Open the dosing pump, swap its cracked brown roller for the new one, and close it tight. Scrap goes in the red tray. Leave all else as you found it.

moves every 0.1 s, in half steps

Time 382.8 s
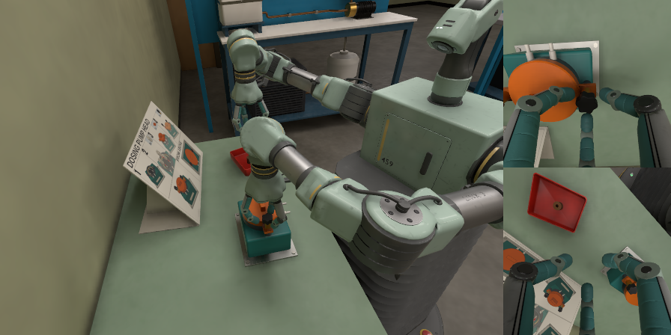C537 R492610443500600500535500406047t500469647i527515647m473516647e514581503 L502633364500600500567500426038t500527647i524486647m477486647e545582309

L503496500500466500500
hold
hold
hold
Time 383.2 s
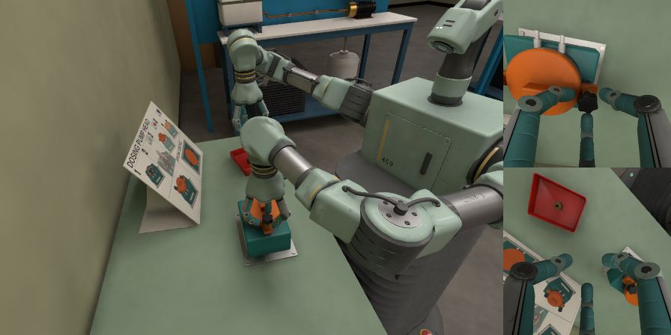C537 R492610443500600500535500406047t500469647i527515647m473516647e514581503 L502633364500600500578500437038t500527647i524486647m477486647e545583309

Lt500497500i498501500m502501500
Lt500489500i490505500m509506500
Lt500488500i490506500m510506500
Lt500492500m507504500
Lt500496497i496503497m503502497
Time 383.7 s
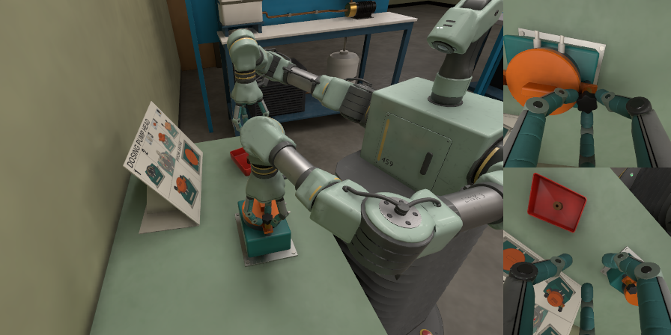C537 R492610443500600500535500406047t500469647i527515647m473516647e514581503 L502633364500600500578500437026t500521648i519489648m483490648e545583309

Lt500492494i489507492m509506493
Lt500488492i484510489m514509490
Li486509491m513508492
L504496499500504500500m512507493
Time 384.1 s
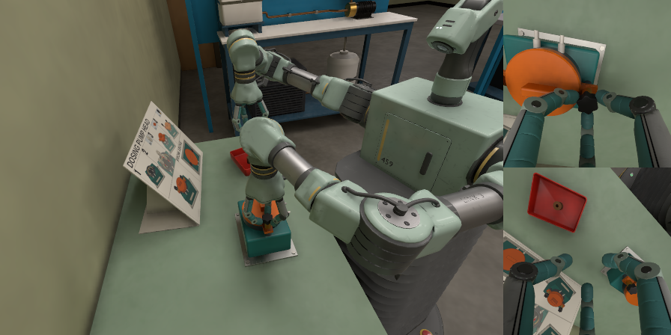C537 R492610443500600500535500406047t500469647i527515647m473516647e514581503 L502633364500600500577500437024t500521646i518490646m484491645e545583309

L504496499500540500500t500488495i487508493
L504496499500588500500
L504496499500628500500
L505496496500648500500i488510493
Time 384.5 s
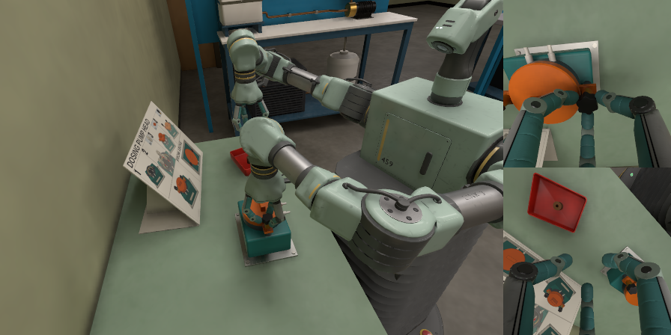C537 R492610443500600500535500406047t500469647i527515647m473516647e514581503 L502633364500600500550500414024t500521646i517488646m483491645e545581309

L505496496500656500500
L503496498501660502500
L503496498501662502500i488512492m514506493e504478502
L503496498501662502500
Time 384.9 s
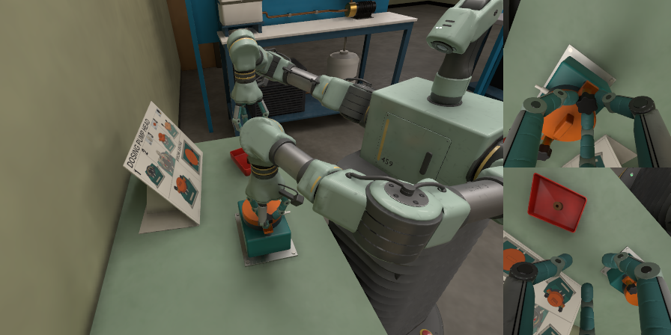C537 R492610443500600500535500406047t500469647i527515647m473516647e514581503 L502633365500600500467500405024t500520646i517488646m483491645e546576309

L503496498498662501500
L503496498498660501500
L503496498498660501500
L503496498500662500500
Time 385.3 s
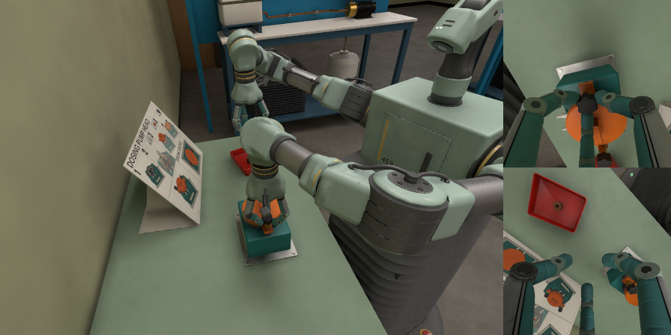C537 R492610443500600500535500406047t500469647i527515647m473516647e514581503 L502633365500600500407500464024t500520646i517488645m483490645e547572310

L502496496500662500500
L502496496500662500500i489513493
L502496496501662502500
L502496499501662502500e502490503
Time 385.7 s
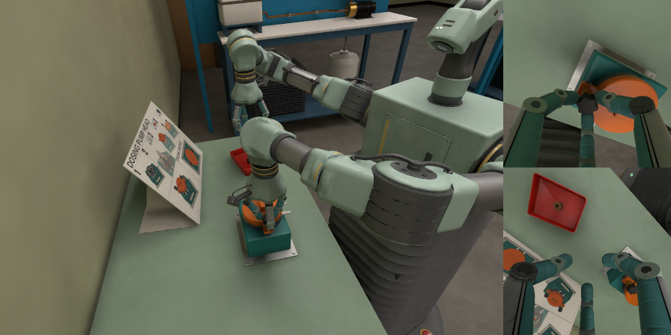C537 R492610443500600500535500406047t500469647i527515647m473516647e514581503 L502633364500600500413500549024t500520646i517489645m483491645e548568310

L500496497501662502500
L502496499498662501500
L502496499498660501500
L502496499498660501500
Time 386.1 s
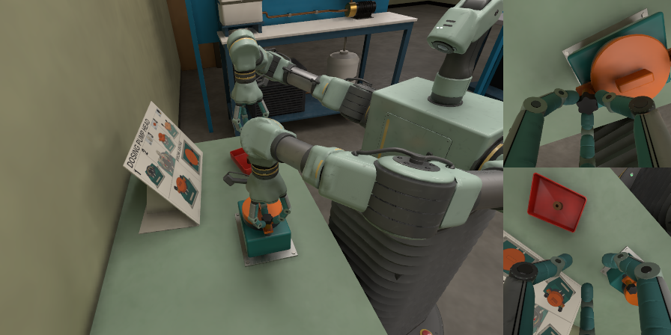C537 R492610443500600500535500406047t500469647i527515647m473516647e514581503 L502633364500600500483500598024t500521646i517489645m483491645e548566311

L502496499500662500500
L502496499500662500500
L502496499500662500500
L502496499500662500500
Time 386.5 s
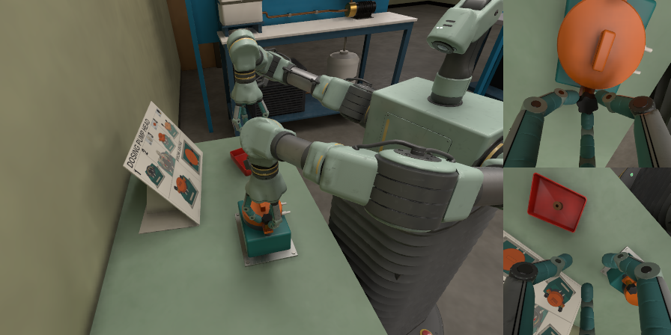C537 R492610443500600500535500406047t500469647i527515647m473516647e514581503 L502633364500600500564500576024t500521646i517489645m483491645e548564312

L503496500500662500500
L503496500500658500500
L504496499500622500500
L504496499500574500500
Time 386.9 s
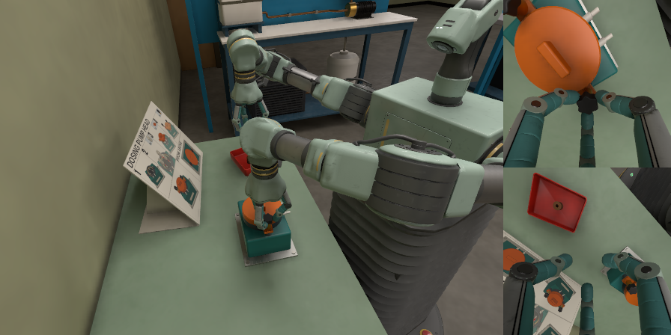C537 R492610443500600500535500406047t500469647i527515647m473516647e514581503 L502634364500600500600500504024t500521646i518490646m483491645e549563312

L504496499500534500500
hold
hold
hold
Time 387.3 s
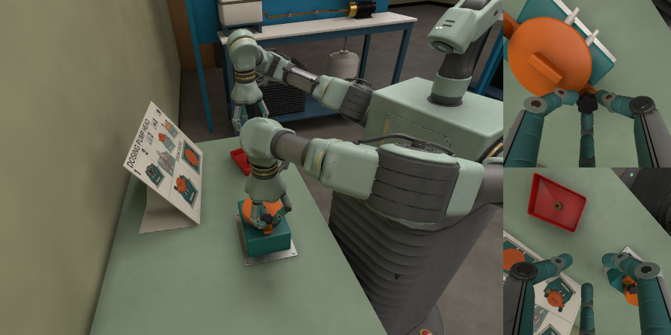C537 R492610443500600500535500406047t500469647i527515647m473516647e514581503 L502634364500600500599500489024t500521646i518490646m483490645e549562312

Lt500490496i489510494m511505495
Lt500496498i496505498m505502498
Lt500501500i501500500m499500500
Lt500502500i502499500m498499500
Lt500503500i502499500m498499500
Lt500503500i502499500m498499500
hold
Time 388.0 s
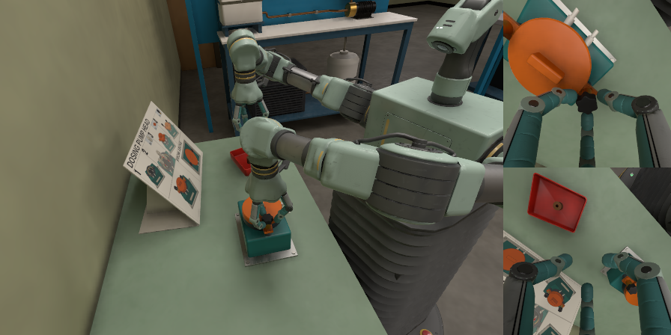C537 R492610443500600500535500406047t500469647i527515647m473516647e514581503 L502633364500600500599500489031t500524646i520488646m481489646e549562312

Lm498499500
L502498499500498500500t500501500i502499500m498498500
L503498500501464502500t500501500m497498500
L504498499501420502500t500501500e495516496
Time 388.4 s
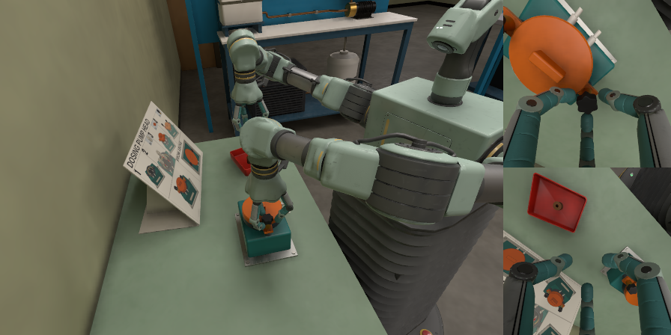C537 R492610443500600500535500406047t500469647i527515647m473516647e514581503 L502633364500600500600500498036t500526646i522487646m478487646e549562312

L504498499501382502500m498499501
L504498499500362500500
L503498500500354500500
L503498500500352500500
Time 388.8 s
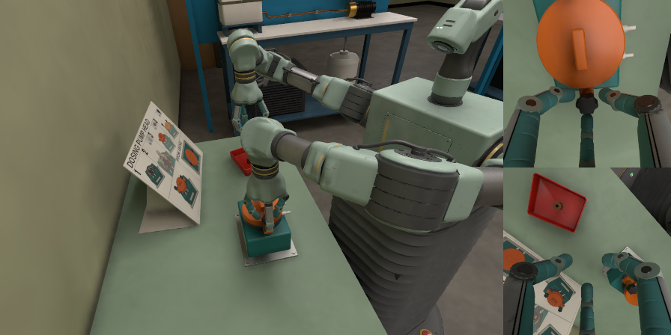C537 R492610443500600500535500406047t500469647i527515647m473516647e514581503 L502633364500600500576500565038t500526646i523486646m476486647e548564312

L503498500500350500500t500501500
L503496498500350500500
L503496498501350502500
L503496498501350502500
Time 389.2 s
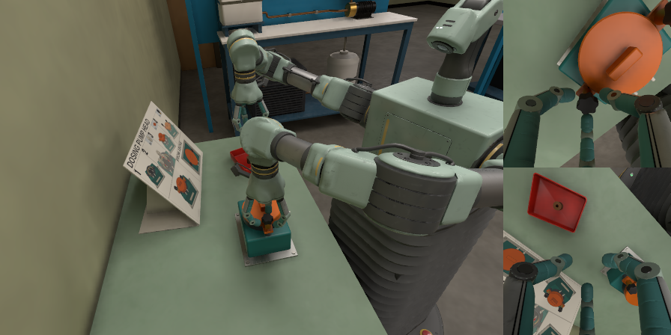C537 R492610443500600500535500406047t500469647i527515647m473516647e514581503 L502633364500600500505500600038t500527646i523486646m476486647e548566311

L504498499501350502500
L503498500500350500500i501500500
L503498500500350500500e493522500
L503498500500350500500
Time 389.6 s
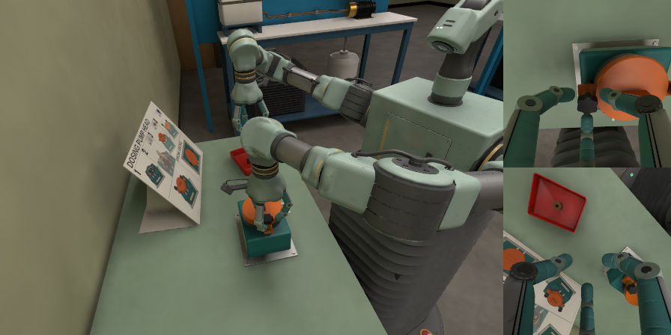C537 R492610443500600500535500406047t500469647i527515647m473516647e514581503 L502633364500600500431500572039t500527646i523486646m476486647e548567311

L504498499502350499500
L503498498500350500500
L503498498500350500500
L503496500500350500500
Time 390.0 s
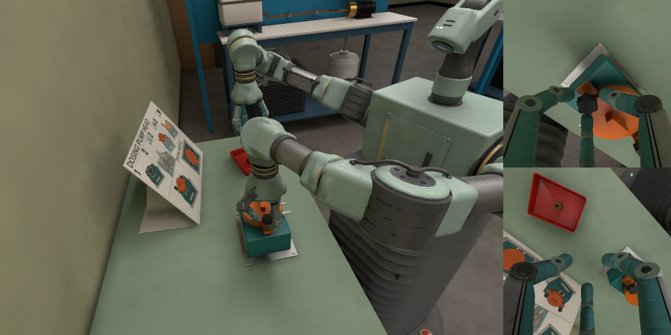C537 R492610443500600500535500406047t500469647i527515647m473516647e514581503 L502633364500600500400500499039t500527646i524486646m476486647e547570310

L503498500500350500500
L503498500500350500500
L504498499500350500500
L504498499500350500500e493530500
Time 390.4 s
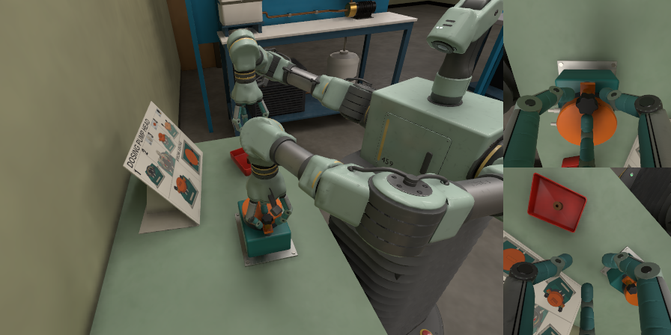C537 R492610443500600500535500406047t500469647i527515647m473516647e514581503 L502633364500600500432500426039t500527646i524486646m476486647e547573309

L504498499501350502500
L504498499500354500500
L502496499500386500500
hold
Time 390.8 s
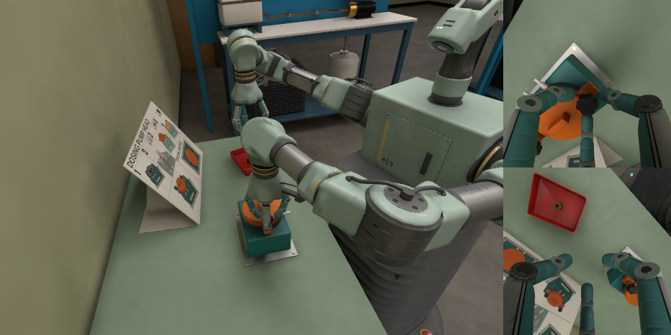C537 R492610443500600500535500406047t500469647i527515647m473516647e514581503 L502633364500600500498500400039t500527646i524486646m476486647e546577309

L503498500500468500500
hold
L504498499
hold
Lt500499500i498501500m502501500
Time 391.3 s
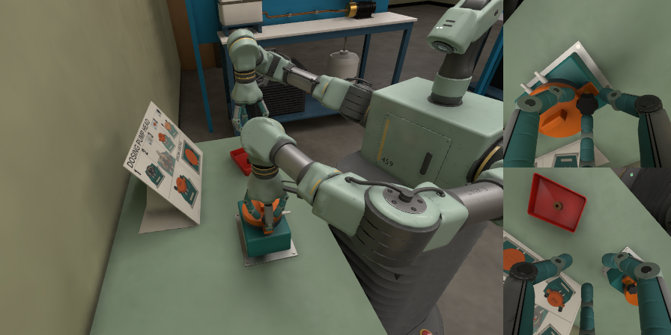C537 R492610443500600500535500406047t500469647i527515647m473516647e514581503 L502633364500600500507500400039t500527646i524486646m476486647e546578309

Lt500490500i491505500m510506500
Lt500489500i490506500m510506500
Lt500489500i490506500m510506500
Lt500497498i495503497m506504496
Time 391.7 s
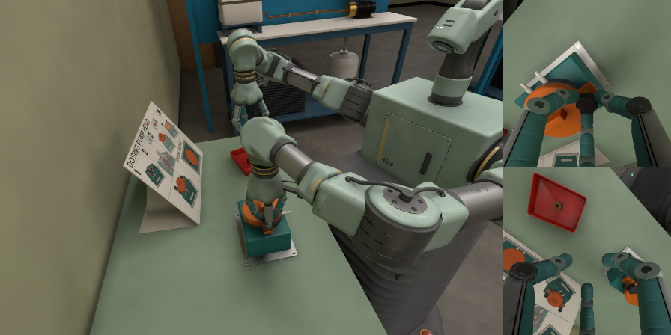C537 R492610443500600500535500406047t500469647i527515647m473516647e514581503 L502633364500600500507500400023t500519648i517490648m483490648e546578309

Lt500488493i484509489m518511488
Lt500480488i475515481m527516480
Lt500484492i480511487m522513486
Lt500485492m521512487
hold
L502496499500504500500
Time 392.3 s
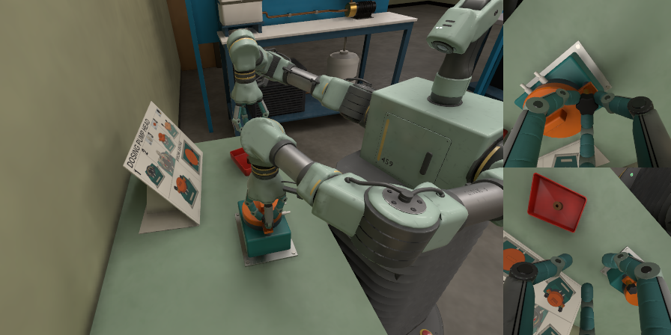C537 R492610443500600500535500406047t500469647i527515647m473516647e514581503 L502634364500600500507500400021t500519646i516491646m484491646e546578309

L502496499500536500500
L502494499500578500500
L502494499501612502500
L502494499501632502500
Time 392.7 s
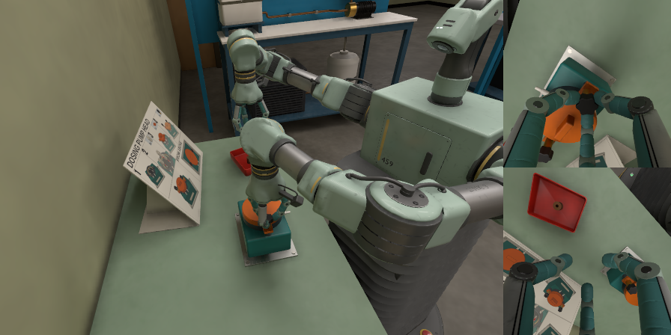C537 R492610443500600500535500406047t500469647i527515647m473516647e514581503 L502634364500600500467500406021t500519646i516491646m484491646e546576309

L502496499501640502500
L502494499498642501500t500483491i478513486m524514484
L502494499498642501500t500481489i475515483m526515481
L502494499498644501500t500478487i473516480m529517478
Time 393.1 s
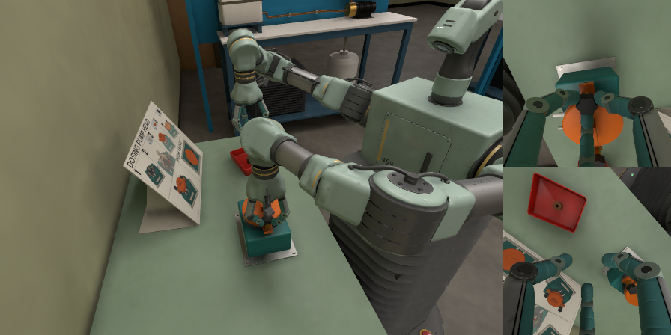C537 R492610443500600500535500406047t500469647i527515647m473516647e514581503 L502634364500600500411500455021t500518645i516491646m484491646e547572309

L503494498500644500500
L503494498500644500500t500479488m529517479
L503494498500644500500e501492504
L503494498500644500500
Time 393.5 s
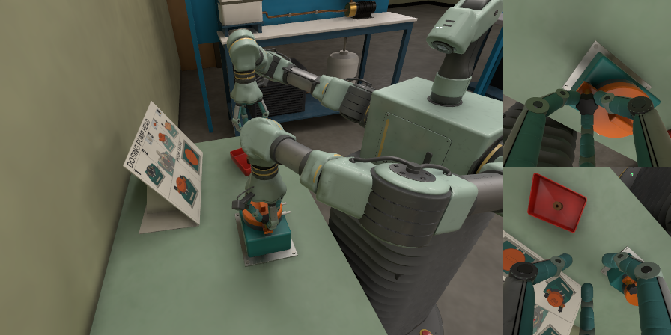C537 R492610443500600500535500406047t500469647i527515647m473516647e514581503 L502634364500600500405500531021t500518645i516491645m484491646e547569310

L503494498501644502500
L503494498501644502500
L503494498501642502500
L503494498498642501500
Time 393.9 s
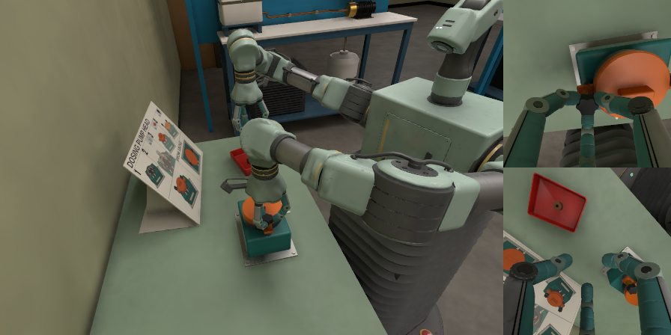C537 R492610443500600500535500406047t500469647i527515647m473516647e514581503 L502634364500600500454500589021t500518645i515491645m483491646e548568310

L503494498498622501500
L503494498498598501500
L503494498500578500500
L504494499500566500500
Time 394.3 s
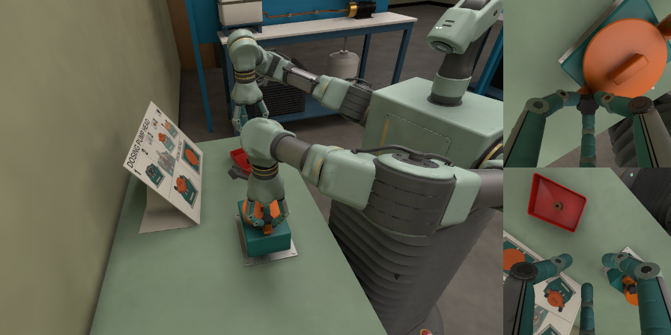C537 R492610443500600500535500406047t500469647i527515647m473516647e514581503 L502634364500600500507500600021t500519645i515490645m483492646e548566311

L504494499500562500500i475517482m531514479
L504494499500560500500
L503494498500560500500
L503494498500560500500
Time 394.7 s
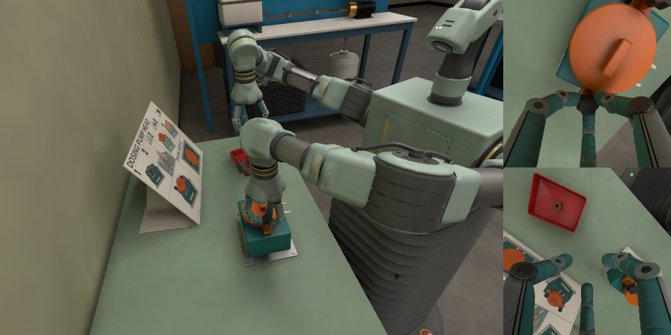C537 R492610443500600500535500406047t500469647i527515647m473516647e514581503 L502634364500600500539500592021t500519645i514490645m482493646e548565311

L503494498501560502500i476518482m531513479
L505494496501558502500
L505494496500550500500i478519482m533511479
L505494496500538500500
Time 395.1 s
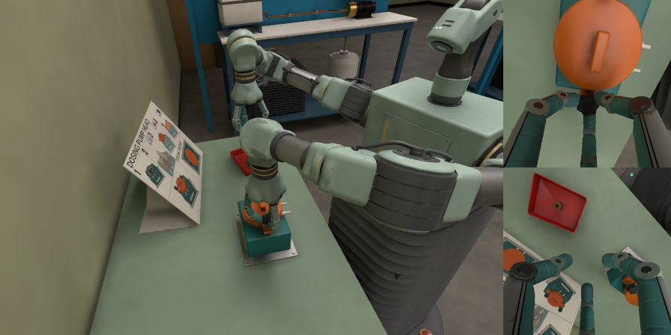C537 R492610443500600500535500406047t500469647i527515647m473516647e514581503 L502634365500600500564500577021t500519645i513489645m482494646e548565311

L505494496500528500500
L505494496500524500500i479521482
L505494496500522500500t499478488m534510478
L505494496498522501500
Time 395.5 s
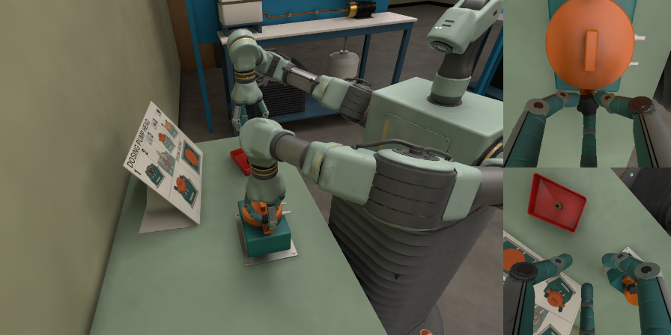C537 R492610443500600500535500406047t500469647i527515647m473516647e514581503 L502634365500600500573500568021t500519645i513489645m482494646e548564312

L505494496498522501500
L504498499500500500500t499478488i479522482m534509478
hold
hold
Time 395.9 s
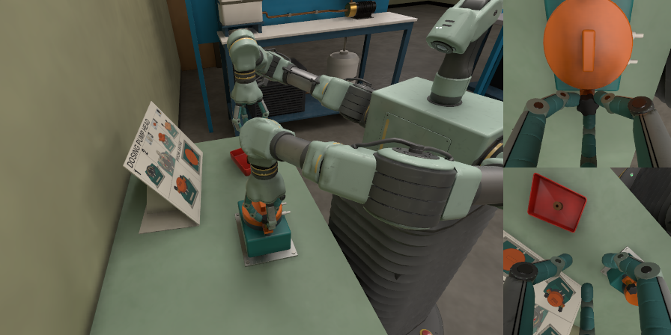C537 R492610443500600500535500406047t500469647i527515647m473516647e514581503 L502634365500600500574500567021t500519645i514490645m482493646e548564312

Lt499478488i480523482m535508478
hold
Lt499480489i479519483m531511479
Lt500491496i490509494m515505493
Lt500501500i500500501m500500501
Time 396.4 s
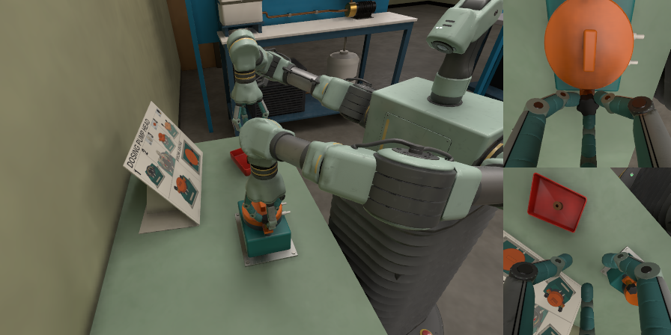C537 R492610443500600500535500406047t500469647i527515647m473516647e514581503 L502634365500600500573500568022t500519645i514490645m481493646e548564312

Lt500502500i502499500m499499500
Lt500503500i503499500m498498500
Lt500503500i503499499m498498499
Lt500510500i510496500m491493500
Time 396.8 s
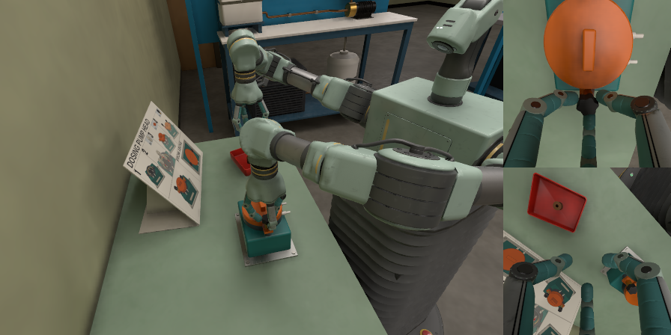C537 R492610443500600500535500406047t500469647i527515647m473516647e514581503 L502634365500600500574500567028t500523646i517488645m479491646e548564312

Lt500509501i512496501m492493500
Lt500507501i509497501
Lt500503501m498497500
Lt500502500
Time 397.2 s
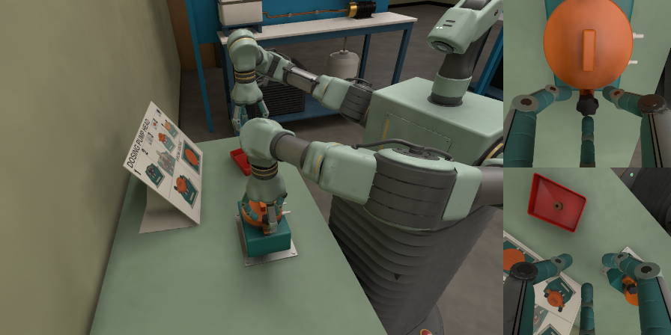C537 R492610443500600500535500406047t500469647i527515647m473516647e514581503 L502634365500600500574500567048t500532647i527484646m472484646e548564312

Li501499500m500499500
L502496499
L503482498
L503460498
L512438479
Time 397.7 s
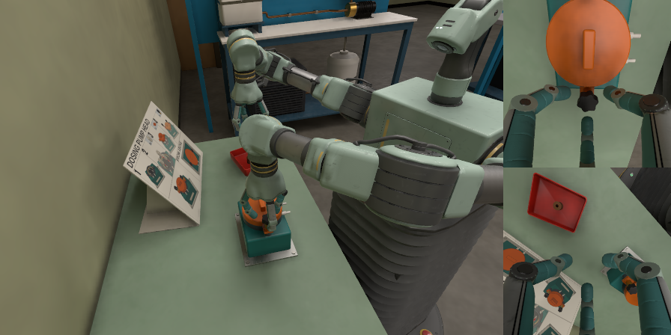C537 R492610443500600500535500406047t500469647i527515647m473516647e514581503 L502631364501600500574500567050t500533646i528483646m472484646e549563312

L525422452
L539420420
L551430394
L557440380
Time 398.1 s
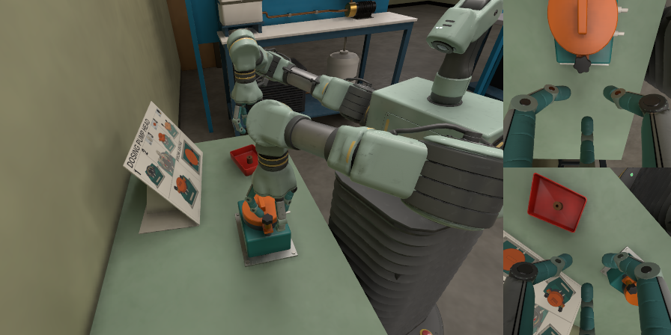C537 R492610443500600500535500406047t500469647i527515647m473516647e514581503 L507619352500600500574500567050t500533646i528483646m472484646e556555304

L557448377
L550456392
L542466415
L529476445
